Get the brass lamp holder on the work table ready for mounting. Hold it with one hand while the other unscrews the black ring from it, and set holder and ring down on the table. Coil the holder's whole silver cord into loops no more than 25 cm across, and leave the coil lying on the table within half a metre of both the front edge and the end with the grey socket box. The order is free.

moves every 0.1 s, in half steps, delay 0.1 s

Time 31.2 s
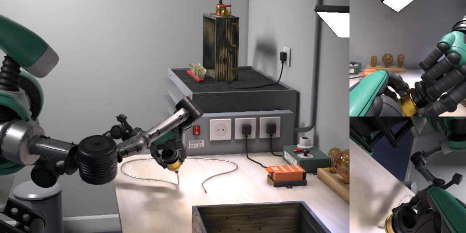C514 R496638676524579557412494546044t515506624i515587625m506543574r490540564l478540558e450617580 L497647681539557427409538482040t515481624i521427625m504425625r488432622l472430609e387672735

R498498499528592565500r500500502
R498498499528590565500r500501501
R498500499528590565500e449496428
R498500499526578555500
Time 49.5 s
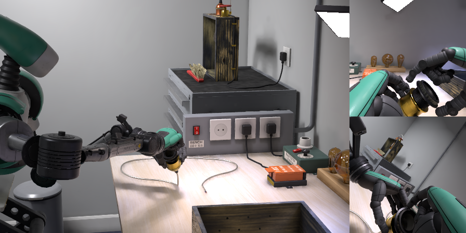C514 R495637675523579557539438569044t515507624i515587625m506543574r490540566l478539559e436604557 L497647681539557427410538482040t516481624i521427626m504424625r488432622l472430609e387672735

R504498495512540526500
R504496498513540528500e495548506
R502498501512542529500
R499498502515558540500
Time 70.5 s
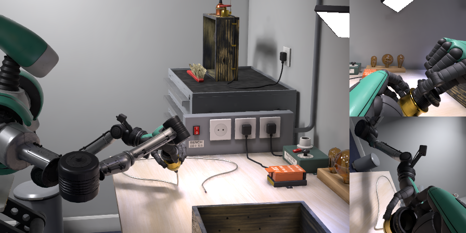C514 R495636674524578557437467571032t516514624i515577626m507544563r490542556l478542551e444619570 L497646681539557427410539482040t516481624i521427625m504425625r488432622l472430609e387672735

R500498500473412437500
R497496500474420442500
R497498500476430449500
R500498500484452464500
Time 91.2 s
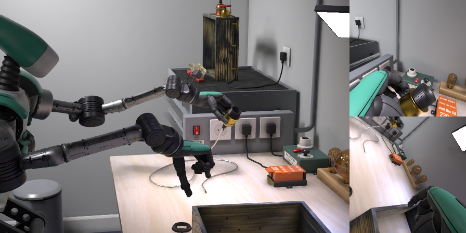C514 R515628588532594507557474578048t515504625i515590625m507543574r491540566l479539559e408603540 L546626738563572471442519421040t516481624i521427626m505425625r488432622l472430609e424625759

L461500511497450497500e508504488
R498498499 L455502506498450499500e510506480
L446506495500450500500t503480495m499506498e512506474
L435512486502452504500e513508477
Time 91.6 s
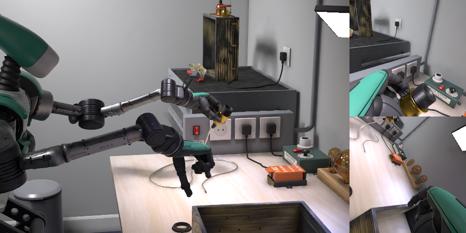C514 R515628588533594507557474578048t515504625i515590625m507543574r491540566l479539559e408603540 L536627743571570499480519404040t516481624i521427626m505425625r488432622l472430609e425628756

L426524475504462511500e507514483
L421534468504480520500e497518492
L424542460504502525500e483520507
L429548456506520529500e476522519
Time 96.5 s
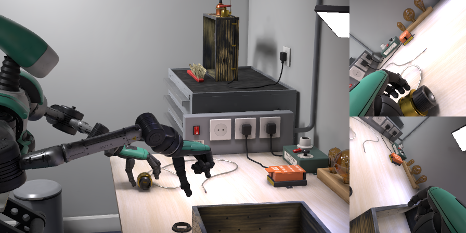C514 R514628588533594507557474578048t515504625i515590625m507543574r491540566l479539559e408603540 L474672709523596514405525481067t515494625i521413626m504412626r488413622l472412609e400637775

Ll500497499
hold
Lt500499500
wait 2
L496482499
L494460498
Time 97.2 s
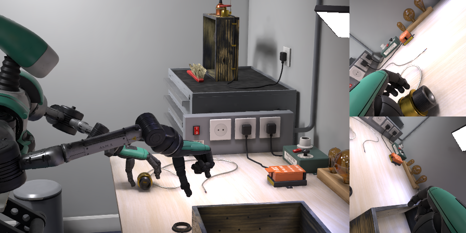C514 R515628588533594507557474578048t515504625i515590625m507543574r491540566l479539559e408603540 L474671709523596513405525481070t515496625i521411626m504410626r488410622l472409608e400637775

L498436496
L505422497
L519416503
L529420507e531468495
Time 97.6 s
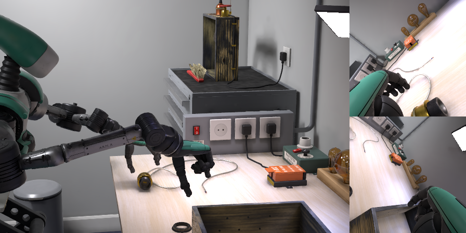C514 R514628588533594507557474578048t515504625i515590625m507543574r491540566l479539559e408603540 L474657709523596513405526481070t515496625i521411626m504410626r488410622l472409608e403634775

L529438507
L522458506
L512480505
hold
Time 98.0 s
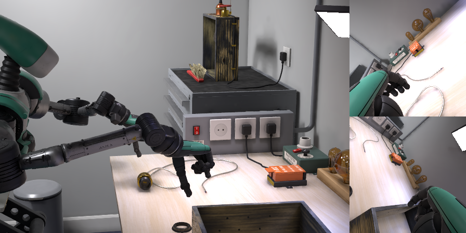C514 R514628588533594507557474578048t515504625i515590625m507543574r491540566l479539559e408603540 L480646710523596514405525481070t515496625i521411626m504410626r488410622l472409608e408629774

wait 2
L500500500t500501500i500499500m500501499
Lt500504500i499495500m500515495r500507499l500501500
Lt500510500i497489500m500535480r500528490l502519502
Lt500514499i495487499m501540463r502546467l506544490
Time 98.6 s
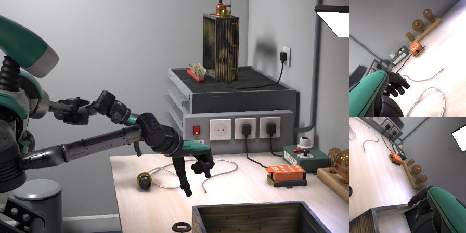C514 R514628588533594507557474578048t515504625i515590625m507543574r491540566l479539559e408603540 L480646710523596514405525481069t515500625i520404626m504428619r487422619l473414610e408629774

Lt500512498i496490498m502529460r503539453l507550464
Li497495498r502518460l503530452
Lr501504478
Lm500501494l499497485
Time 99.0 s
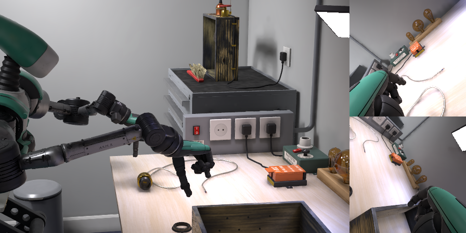C514 R514628588533594507557474578048t515504625i515590625m507543574r491540566l479539559e408603540 L480646710523596514405525481071t515512623i515395624m506457580r490459572l479463569e408629774

Lm500500495r500500496l500498496
L510502501t500490501i500505501m500499496l501499497
L530506500496502502500t500485502i500511502
L555512498493504505500t500486499i500512501
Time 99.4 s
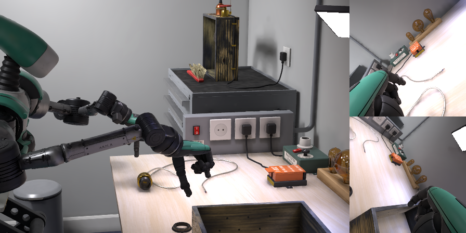C514 R514628588533594507557474578048t515504625i515590625m507543574r491540566l479539559e408603540 L482646710523596513405525481064t515506624i515398625m506456574r490460566l478461560e408629773

L578518499489504506500t500489494i500513495
L591524500488506508500t500489487i500512490
L595528498486508509500t501489484i501512483e529500473
L594532500484508510500t501491488i501511487
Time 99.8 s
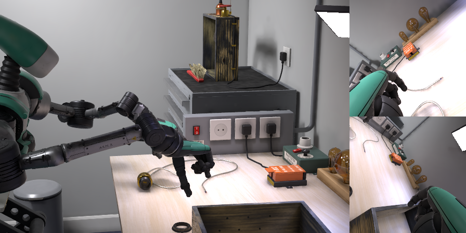C514 R514628588533594507557474578048t515504625i515590625m507543574r491540566l479539559e408603540 L498651710517598505403517483038t515489616i515416618m506456574r490460566l479461560e413630769

L591538500481508510500t501488494i501510493
L582550500478510513500t501490498i501510499
L574558501477510514500t501490499i501508500
L554558502481508513500t500500499i501502499r500500499
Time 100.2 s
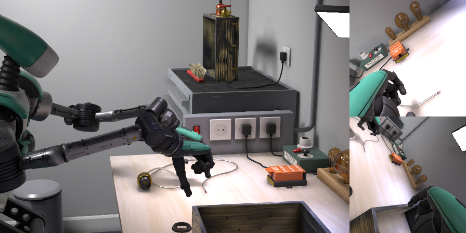C514 R514628588533594507557474578048t515504625i515590625m507543574r491540566l479539559e408603540 L518662708505599488401503489016t517475607i517431608m506456574r490460566l479461560e421632759

L530552502490504505500t499505500i500502500r500501500
L511534502t500501500i500504500r500501500
L503514500498500499500t500497500r500500501
L500502500
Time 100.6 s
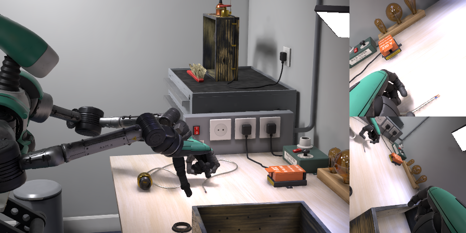C514 R515628588533594507557474578048t515504625i515590625m507543574r491540566l479539559e408603540 L522670709502599483400500491016t517476607i517434608m506456574r490460566l479461559e422634756

Lt500495500r500499500
Lt500498499i500503499r500500499
L498504499t501500500i500501500
L500514497t500500499i500502499
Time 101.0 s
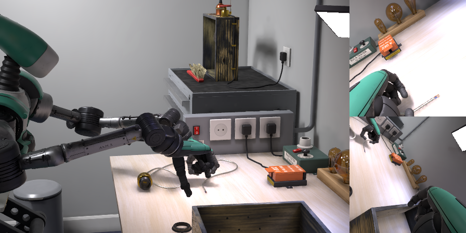C514 R514628588533594507557474578048t515504625i515590625m507543574r491540566l479539559e408603540 L522670708502598483400500491010t517472606i518436608m506456574r490460566l479461559e422634756

L500528494500496500500t501496499i501504498m500500498r500500498l500500498
L500540494500494500500t500498500i500499500m500500501r500500501l500500501
L498540496m500500501r500500501l500500501
L500530497500498500500t500501501
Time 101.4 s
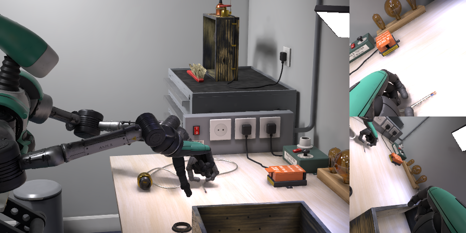C514 R514628588533594507557474578048t515504625i515590625m507543574r491540566l479539559e408603540 L522677707502598483401500489008t518470606i518437607m506456574r490460566l479461559e422636755

L500518500e499502502
L500508500
hold
hold
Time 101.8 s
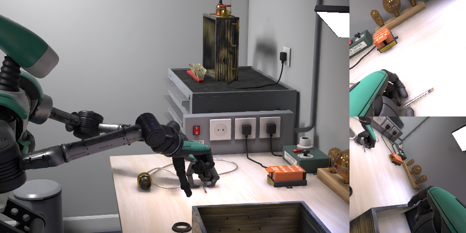C514 R515628588533594507557474578048t515504625i515590625m507543574r491540566l479539559e408603540 L522680707502598483401500488010t518470606i518435608m506456574r490460566l479461560e422637754

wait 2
L500504500
L500508500
L498510499
L500498500
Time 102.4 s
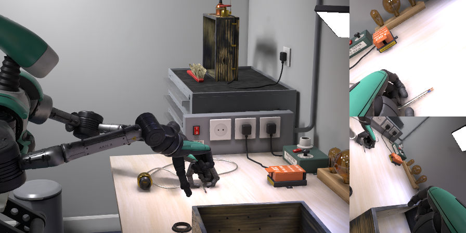C514 R514628588533594507557474578048t515504625i515590625m507543574r491540566l479539559e408603540 L522681707502598483401500488009t518470606i518435608m506456574r490460566l479461560e422637754

L500498500
hold
hold
hold
hold
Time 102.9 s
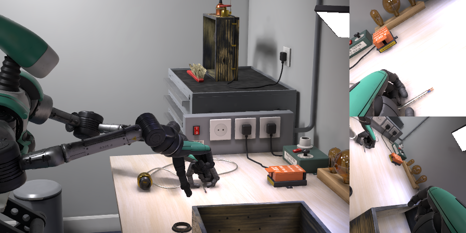C514 R514628588533594507557474578048t515504625i515590625m507543574r491540566l479539559e408603540 L522680707502598483401500488010t518470606i518435608m506456574r490460566l479461560e422637754

Lt500496500i500504500
Lt500495500i500505500
hold
Li501505500
Lt500499500i501505500
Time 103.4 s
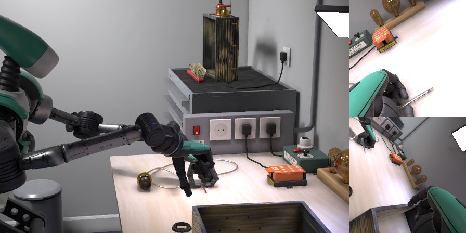C514 R514628588533594507557474578048t515504625i515590625m507543574r491540566l479539559e408603540 L522681707502598483401500488003t518466606i518440608m506456574r490460566l479461560e422637754

Lt500499500i501505500
Lt500498500i500505500
Lt500497500i500505500
Lt500497500i500505499
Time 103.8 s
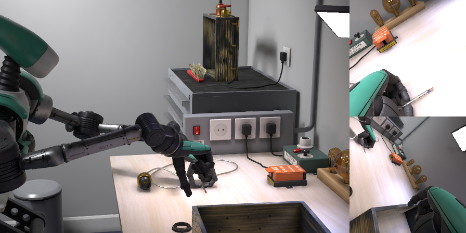C514 R514628588533594507557474578048t515504625i515590625m507543574r491540566l479539559e408603540 L522681707502598483401500488000t518465606i519445608m506456574r490460566l479461560e422637754

Lt500497500i501505499
L499502502t500496500i501505499
L500504500t500495500i501505498
Lt500498499i500503498
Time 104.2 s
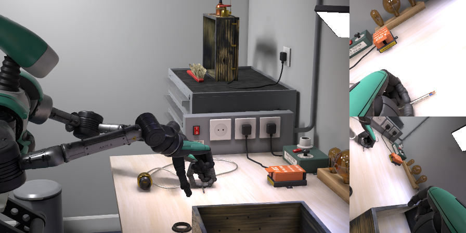C514 R514628588533594507557474578048t515504625i515590625m507543574r491540566l479539559e408603540 L522680707502598483401500488000t518463607i519448609m506456574r490460566l479461560e422637754

Lt500495497i501505496m500500497r500500497l500500498
L500504500l501500497
Lm500500497r500500497
Lm500500497r500500497l501499497
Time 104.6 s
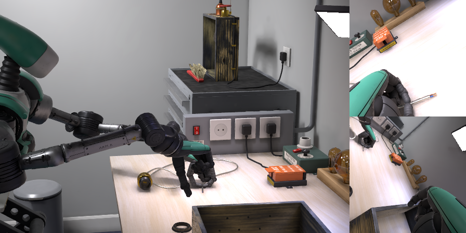C514 R514628588533594507557474578048t515504625i515590625m507543574r491540566l479539559e408603540 L522680707502598483401500488000t518463607i519448608m506456572r490460564l479461558e422637754

Lm500500497r500500497
Lm500500497r500500497l500500498
Lm500500497r500500497l500500498
Lm500500497r500499498l500500498
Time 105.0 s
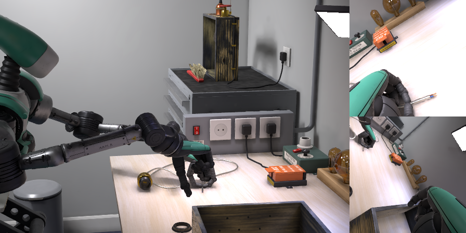C514 R514628588533594507557474578048t515504625i515590625m507543574r491540566l479539559e408603540 L522680707502598483401500488000t518463606i519448608m506456568r490460560l479460555e422637754

Lm500500497r500499498l500499498
Lm500499498
Lr499499499
L500504500
Lr500498499
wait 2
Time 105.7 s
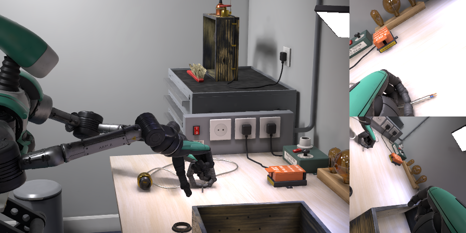C514 R514628588533594507557474578048t515504625i515590625m507543574r491540566l479539559e408603540 L522681707502598483401500488000t518463606i519448608m506455565r490457557l478459552e422637754

L498496499
L498488499
L500480500
L500478500t500497498r500500501
L499474502i500504498m500501502r500501502l500500501
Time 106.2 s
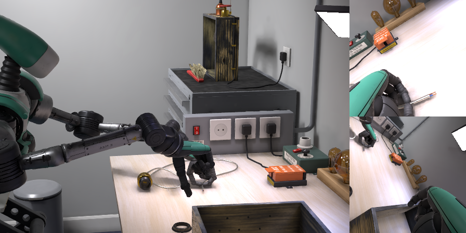C514 R515628588532594507557474578048t515504625i515590625m507543574r491540566l479539559e408603540 L522678707502598483401500488000t518463607i519448608m506455565r490457557l478459552e422637754

L500472500
L500480500m500501502l500501502
L500492500m500500502r500500501
hold
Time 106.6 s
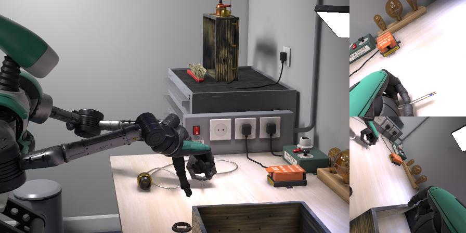C514 R514628588533594507557474578048t515504625i515590625m507543574r491540566l479539559e408603540 L522674707502598483401500488000t518463606i519448608m506456566r490458559l478459554e422635755

hold
L499478502496494499500t500496498i501505497
L499452504489488498500t500493497i501507496m500500499l501499499
L498426511480482496500t501492496i502508495m500499498r499500498l501499498
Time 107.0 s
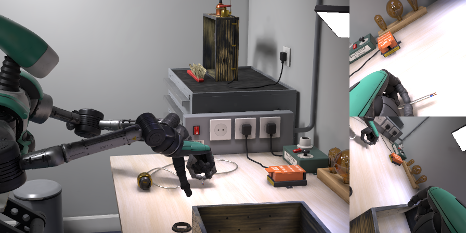C514 R515628588532594507557474578048t515504625i515590625m507543574r491540566l479539559e408603540 L522670707503598481401500485000t518463607i519448608m506456568r490458560l478460555e422635756

L497410519476478494500m500500497
L496404529474474493500t501492496m500500497r500499497l500499498e489480528
L495404536473474492500t501490495i502509494m500499498r500499498
L494406546474474490500t501492496i502508495m500499498r500499498l500499499
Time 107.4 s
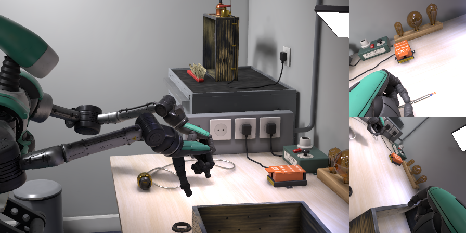C514 R514628588533594507557474578048t515504625i515590625m507543574r491540566l479539559e408603540 L522651711513593465405501468000t518463607i519448608m506456564r490458557l479459552e420631761

L493410550474474490500t501491495
L494414556475474489500t501492496l500500499
L494418561477476487500
L494420564478476486500
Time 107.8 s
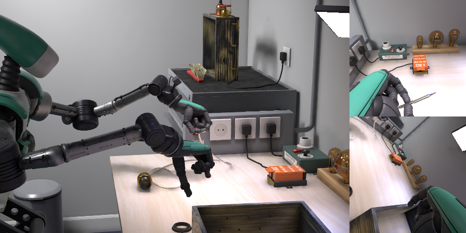C514 R514628588532594507557474578048t515504625i515590625m507543574r491540566l479539559e408603540 L522634721526584453412500452000t518463607i519448608m506455563r490457556l478458551e417630766

L493424566476476485500e476488530
L493426568478476483500
L493428571480474483500
L492430573480474483500
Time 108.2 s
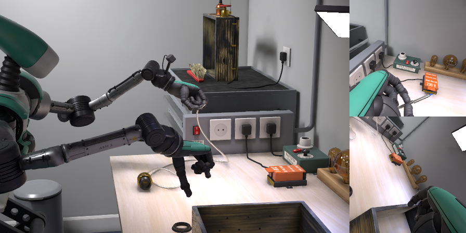C514 R514628588532594507557474578048t515504625i515590625m507543574r491540566l479539559e408603540 L521617735544572446422500437000t518463607i519448608m506455563r490457556l478458551e412627772

L491432574482476481500
L492432573482476478500
L492434573482474478500
L492436573484474478500e482492514
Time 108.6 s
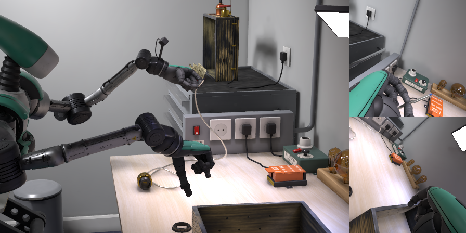C514 R514628588533594507557474578048t515504625i515590625m507543574r491540566l479539559e408603540 L521602751563557447436500423000t517463607i519448608m506455563r490457556l478458551e407626776

L492436573486474477500e484492512
L490436569487474475500e489496509
L491440564487472475500t501491495i502509494e495500503
L494442558488472474500t501489494i502510493e500502500
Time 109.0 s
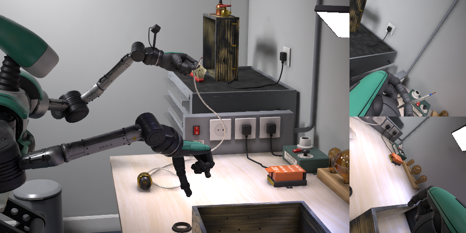C514 R514628588533594507557474578048t515504625i515590625m507543574r491540566l479539559e408603540 L520587767581539456452500412000t517463607i519448608m506455563r490457556l478458551e404625778

L493442553490474472500t502488493i503511492e503502497
L493442550490476472500t502486492i503513491e507502495
L492436546490478472500t502485491i503514490
L491426537493488483500t502483490i503515489
